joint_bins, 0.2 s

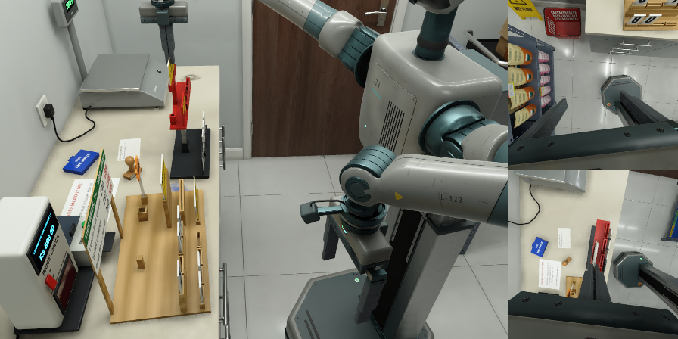R joints 118 61 -102 89 -77 103 -49, 587 -472 366, 0 -1 -100, -98 21 0, 2. L joints -18 122 23 138 112 -70 55, 385 353 285, 0 0 -100, 0 -100 0, 128. Torso joints 821. Base. Camera 674 746 937, -21 -73 -64, -96 27 1

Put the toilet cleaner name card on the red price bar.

128 128 128 128 128 128 128 0 128 128 128 128 128 128 128 255 128 128 128 128
